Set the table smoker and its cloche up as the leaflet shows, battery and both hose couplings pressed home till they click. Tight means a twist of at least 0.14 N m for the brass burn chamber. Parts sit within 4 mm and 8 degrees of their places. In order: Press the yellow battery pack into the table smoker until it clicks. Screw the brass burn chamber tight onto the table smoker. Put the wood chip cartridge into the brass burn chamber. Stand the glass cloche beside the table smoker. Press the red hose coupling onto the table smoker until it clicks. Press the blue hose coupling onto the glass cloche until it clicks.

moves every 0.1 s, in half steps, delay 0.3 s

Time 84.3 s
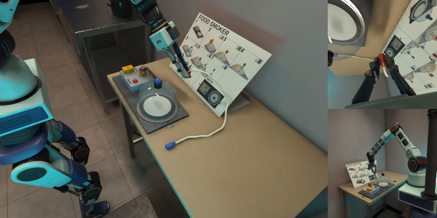C548 R521606404560574471545499589017e441492374

R405520523488486470500
R409530519489482472500
R416538515492478472500
R422546509492478472500
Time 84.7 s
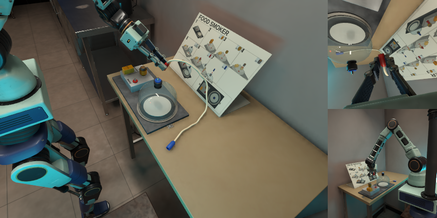C548 R499606410578556471536498593017e436492388

R429548505492478474500
R435548502493478476500
R443544502494480480500e479602602
R459534501496486484500e460578585
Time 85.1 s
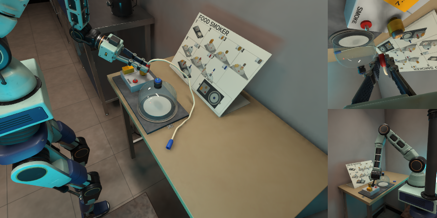C548 R481614413592536483519498598017e439509410

R473520498497492489500e466548556
R489508500e481520524
hold
hold
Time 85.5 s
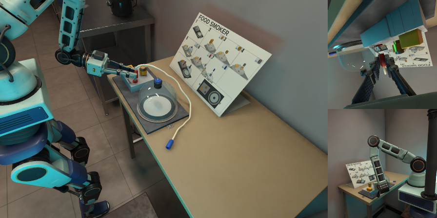C548 R470622414598522495505500600017e433527428

hold
R480486511e463476511
R459468524e438458514
R439456532
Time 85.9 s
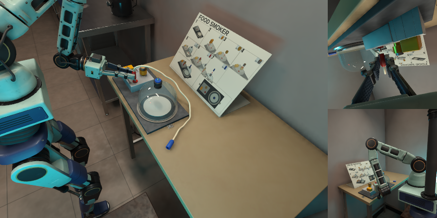C548 R469623414598521496504500600017e432527429

R430454529
R418458516e419460509
R407464499e411472515
R405480478e423494519
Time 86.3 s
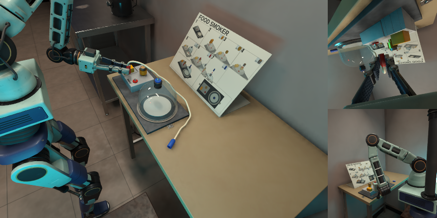C548 R460616419598521496504500600017e420518430

R411494458e414506523
R420508447499502499500e415524530
R445512459
R482508481
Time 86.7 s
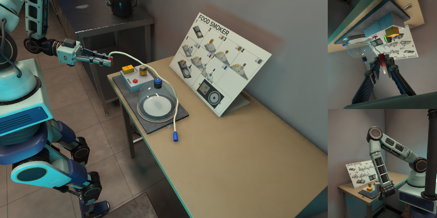C548 R440609417598521496504500600017e401514434

hold
hold
hold
hold
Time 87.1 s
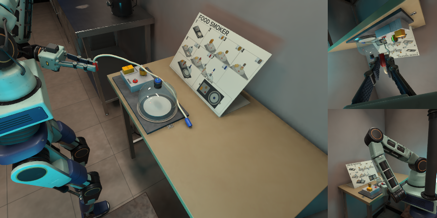C548 R431611410598520496504501600017e394518437

hold
hold
hold
hold
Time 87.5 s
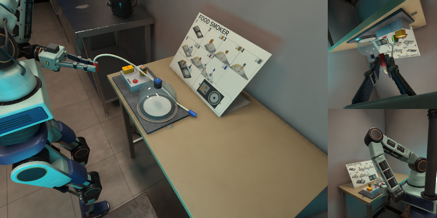C548 R431611410598520495505501600017e394518437

hold
R528506503
R559514506
R581518508
R588518509501498499500
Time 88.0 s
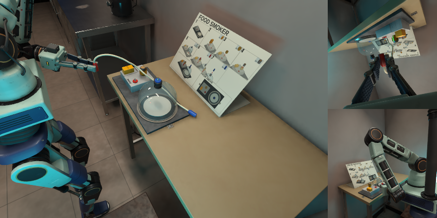C548 R432611410598520496504501600017e395518437

R590520509
R592520511499498499500e561510491
R588518509
R582518506
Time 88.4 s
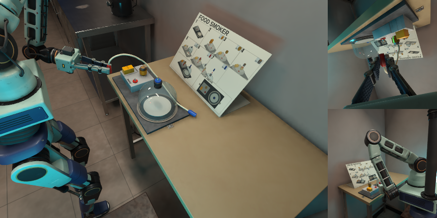C548 R449615412598519495505500600017e406520436

R557524506
R531528503
R513518502
hold
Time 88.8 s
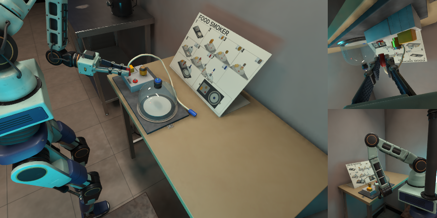C548 R467619414598518495505501600017e416523434

R500500500
hold
hold
hold
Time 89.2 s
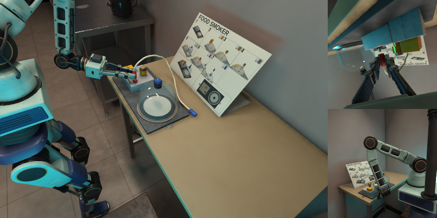C548 R470623414598519496504501600017e418525435

R500502500
R501506499
R501508499
R500508500
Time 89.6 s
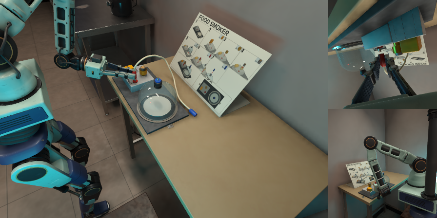C548 R470623414598519496504501600017e418525435

R500506500
R500504500
R500506500
R500508500
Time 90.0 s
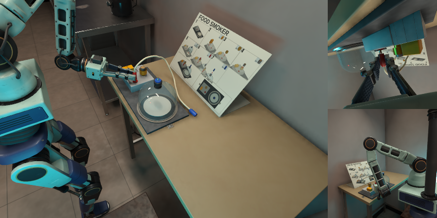C548 R470624414598519496504501600017e418527436

R500506500500500500500
hold
hold
R500510500
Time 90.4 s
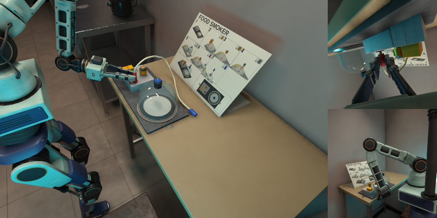C548 R470625414598518496504501600017e418528436

R500518500
R500522500
R500524500
hold
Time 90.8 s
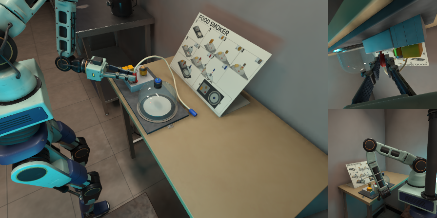C548 R470626414598517496504501600017e418530437

R500514500
R500506500
R500498500
R500496500
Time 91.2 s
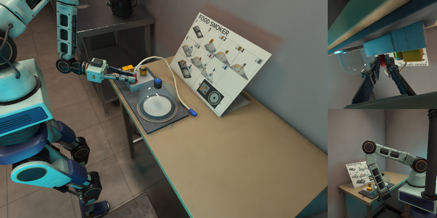C548 R470627414599516496504501600017e418532438

hold
hold
hold
hold
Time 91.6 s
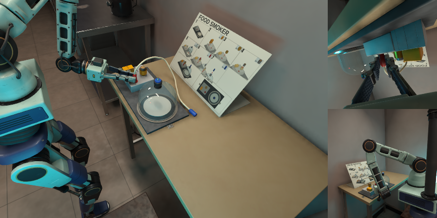C548 R470627414598519496504501600017e418529437

hold
hold
hold
hold
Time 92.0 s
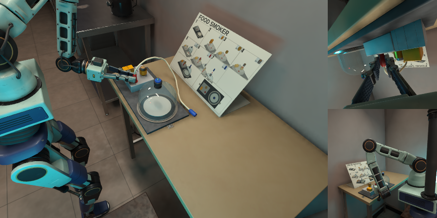C548 R470627414598519496504501600017e418529437

hold
hold
hold
hold
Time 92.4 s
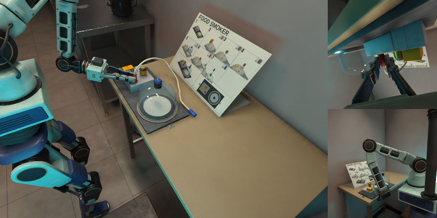C548 R470627414598519496504501600017e418529437

hold
hold
hold
R500498500501500499525
